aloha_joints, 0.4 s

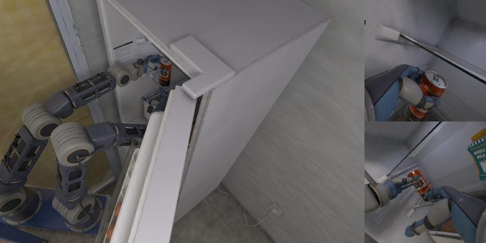R joints 30 11 -23 116 -73 -66 139, 653 -368 435, 70 71 -11, 71 -70 0, 81, tips 12 -7 104, 18 86 105, 3 87 105, -10 87 103. L joints -40 39 1 54 5 10 75, 777 -401 494, 17 -95 -27, -98 -18 1, 51, tips 12 -8 105, 18 -72 105, 3 -72 105, -11 -71 102. Torso joints 604. Camera -19 -483 1230, 57 -3 -82, 9 -99 10
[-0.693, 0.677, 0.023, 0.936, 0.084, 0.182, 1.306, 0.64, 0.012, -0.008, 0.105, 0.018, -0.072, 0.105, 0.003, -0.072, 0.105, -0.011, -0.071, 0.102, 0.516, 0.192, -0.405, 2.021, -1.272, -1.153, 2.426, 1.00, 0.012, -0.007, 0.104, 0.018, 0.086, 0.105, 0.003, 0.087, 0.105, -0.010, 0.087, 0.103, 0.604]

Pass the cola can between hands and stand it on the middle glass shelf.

[-0.759, 0.880, -0.108, 0.608, 0.085, 0.299, 1.403, 0.46, 0.016, -0.035, 0.100, 0.018, -0.057, 0.104, 0.004, -0.063, 0.104, -0.010, -0.067, 0.102, 0.516, 0.192, -0.405, 2.020, -1.273, -1.155, 2.427, 1.00, 0.012, -0.008, 0.104, 0.018, 0.087, 0.105, 0.003, 0.087, 0.105, -0.010, 0.087, 0.103, 0.604]
